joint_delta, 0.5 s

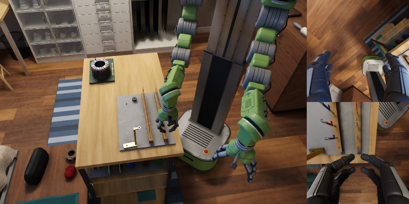R joints -21 27 22 56 131 132 19, 574 -2 957, 0 -1 -100, -69 72 -1, 13, tips 18 -15 146, 18 15 146, -18 14 146, -18 -15 147. L joints 14 46 27 34 127 138 -156, 655 347 1076, 0 0 -100, 0 -100 0, 126, tips 18 74 147, 18 -74 147, -18 -74 147, -18 74 147. Torso joints 811. Base. Camera 1185 342 1908, -55 -39 -74, -57 82 0

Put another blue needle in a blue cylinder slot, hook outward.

R502501481503523468519500t500500500i500500500m500500500r500500499 L500502498499501499501500 B500500500
